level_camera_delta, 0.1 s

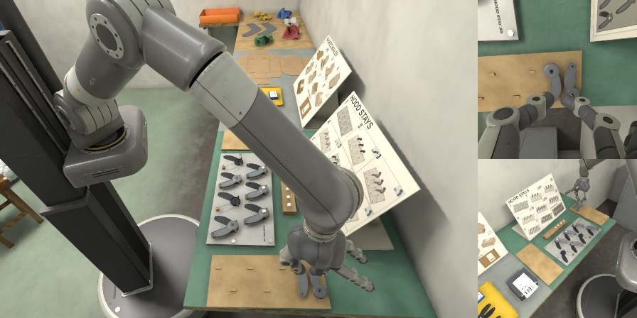R 128 599 252, 1 100 1, 99 -1 -14, 8, tips 0 -17 176, 30 124 157, 0 15 178, -30 125 157. Base. Camera 1485, -4 68 73, 100 6 0

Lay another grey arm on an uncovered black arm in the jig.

R501505499499500499499t500500500i500500500r500499500 B500500500
